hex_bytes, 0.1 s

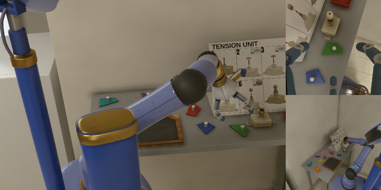R 287 876 1295, 44 88 17, -11 24 -97, 111, tips 0 -65 147, 54 31 147, -54 31 147. Camera 994, -4 52 85, 100 7 0

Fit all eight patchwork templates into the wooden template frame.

8028018D67D980384454C8008248007DB7EB8008257EB800
